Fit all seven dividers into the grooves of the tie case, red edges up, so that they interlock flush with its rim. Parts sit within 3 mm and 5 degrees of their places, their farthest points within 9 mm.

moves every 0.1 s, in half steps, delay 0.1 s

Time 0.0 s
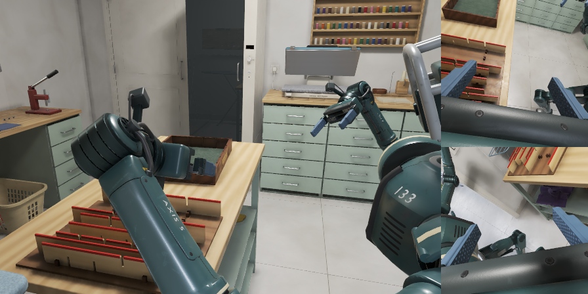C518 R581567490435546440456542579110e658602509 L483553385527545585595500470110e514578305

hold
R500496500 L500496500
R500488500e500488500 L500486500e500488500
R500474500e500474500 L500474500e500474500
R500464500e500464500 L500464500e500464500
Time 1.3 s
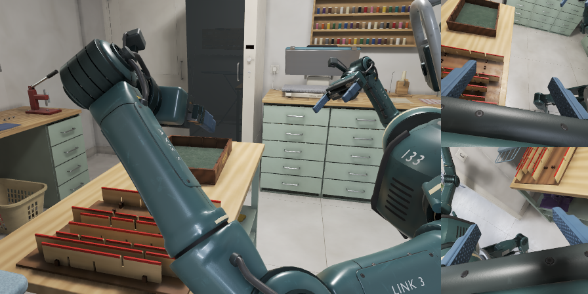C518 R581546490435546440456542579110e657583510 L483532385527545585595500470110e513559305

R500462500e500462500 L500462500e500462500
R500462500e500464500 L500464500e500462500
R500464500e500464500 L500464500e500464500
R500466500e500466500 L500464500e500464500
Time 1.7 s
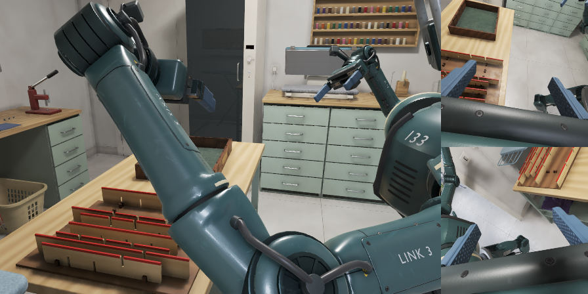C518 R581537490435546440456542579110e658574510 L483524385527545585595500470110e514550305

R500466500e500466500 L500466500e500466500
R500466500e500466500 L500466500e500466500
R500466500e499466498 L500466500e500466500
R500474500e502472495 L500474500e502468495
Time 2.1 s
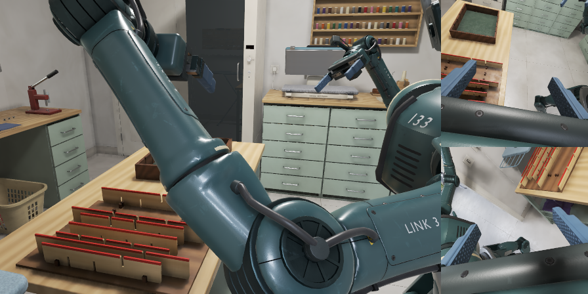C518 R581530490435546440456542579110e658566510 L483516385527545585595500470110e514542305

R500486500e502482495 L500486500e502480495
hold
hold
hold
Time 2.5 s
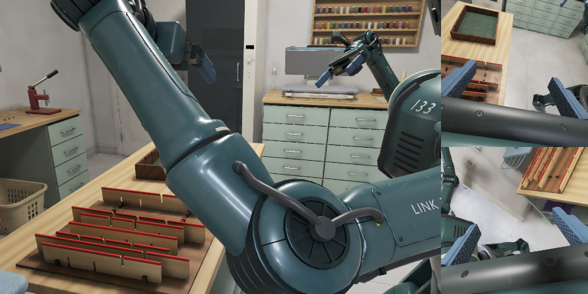C518 R581527490435546440456542579110e658562509 L483513385527545585595500470110e514538305

hold
hold
B500499502
B501497507
B501493515
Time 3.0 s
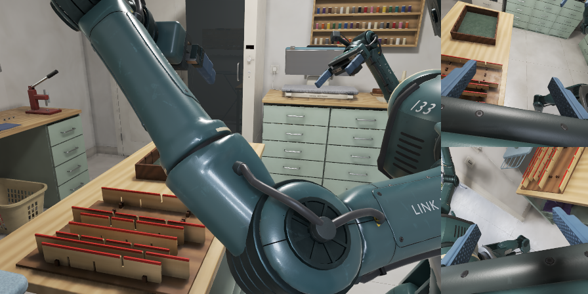C518 R580527490435546439456542579110e658562509 L483513385526545585596500471110e514538305

B502488524
B503484532
L501500502 B504482538
B505479545
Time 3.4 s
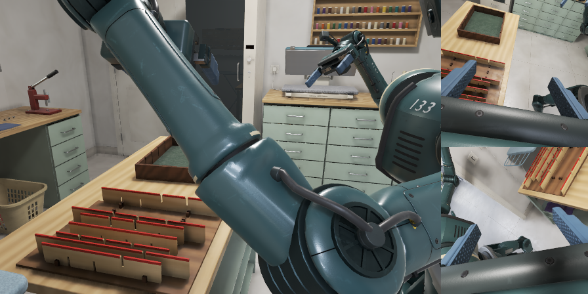C518 R574527492439546435451542576110e650562516 L484513381521545587597500477110e520538302

B505475552
B506472559
B507470564
B508468567
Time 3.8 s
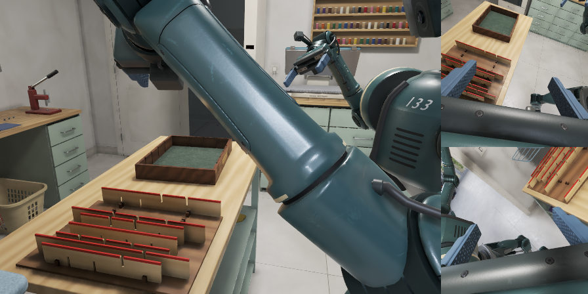C518 R559527495450546427439542568110e630562531 L488513371507545589600500492110e536538299

B508466572
B508464575
B509464577
B509463579
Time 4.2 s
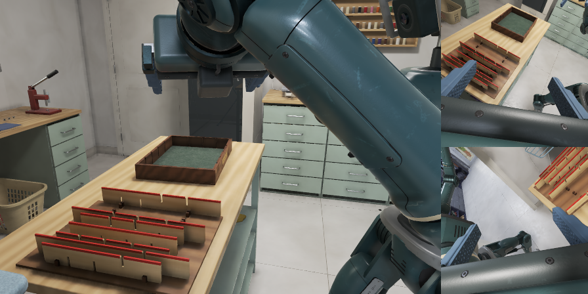C518 R536527494470546417425542551110e600562545 L496513356485545588599500517110e558538299

B509463579
B509463578
B509463577
B509464576
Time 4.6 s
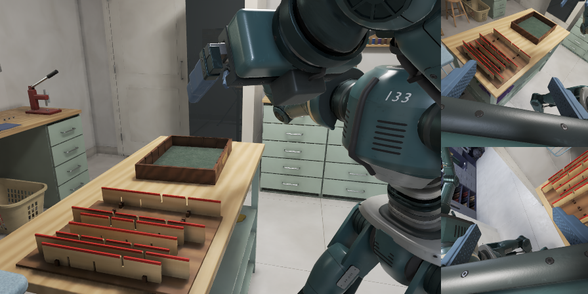C518 R513527488491546412415542531110e563562553 L508513345464545582591500540110e581538303

B508465574
B508467570
B507470565
B506472559
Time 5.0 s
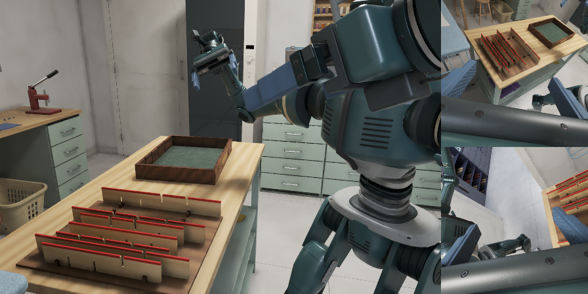C518 R494527478511546412410542511110e527562552 L521513337447545572580500560110e602538313

B506474554
B505477549
B504481542
B503484534
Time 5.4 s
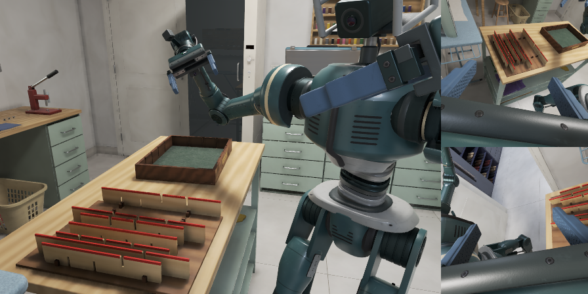C518 R481527468525546415409542496110e502562546 L531513333436545562569500572110e616538324

B502487526
B502490520
B501494512
hold
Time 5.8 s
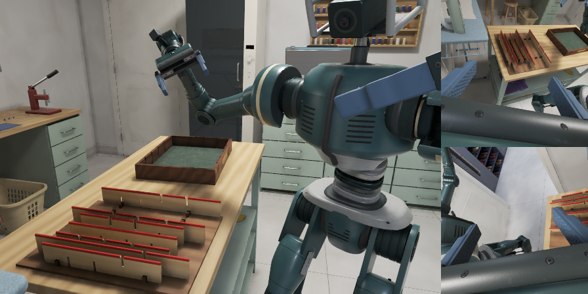C518 R476527463531546417410542490110e489562541 L536513332431545557564500577110e622538330

hold
hold
hold
hold
hold
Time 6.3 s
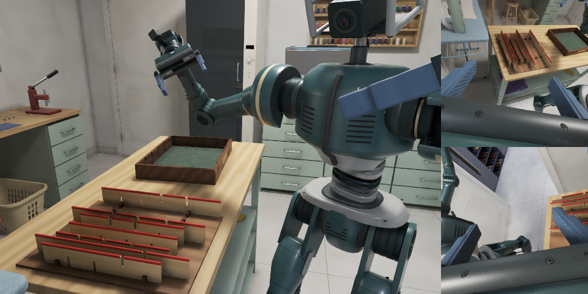C518 R476527462531546417410542490110e488562541 L536513332431545557564500577110e623538330

R496502499
R491504499498498501500
R485506499496496499500e495508491
R480510498494496500500e497514491
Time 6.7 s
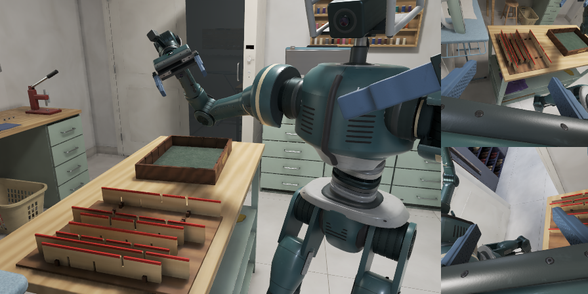C518 R475527462532546417410542488110e488562541 L536513332431545557564500577110e623538330

R475514496494496500500e497514491
R470518493492494501500e493516485
R468522492492494503500e492518484
R465528489492492503500e491520480
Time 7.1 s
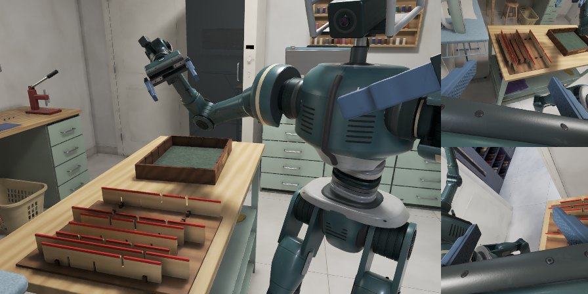C518 R469531461536541416411541482110e487566538 L536513332431545557564500577110e622538330

R463532485490490501500e490520476
R461538479490490501500e489522474
R461542473491488503500e486522471
R462546469489486504500e484522465
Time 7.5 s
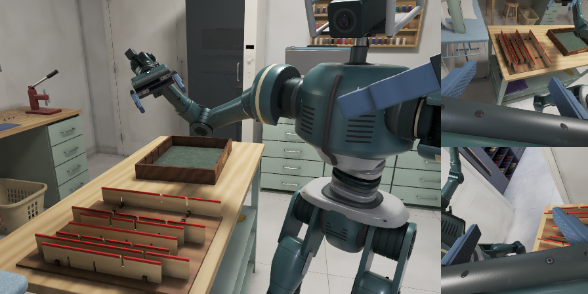C518 R461539457542536416412538472110e485570533 L536513332431545557564500577110e623538330

R464552462489486506500e483520462
R470558455491484505500e482518460
R474560450492482507500e481516456
R479560444492480509500
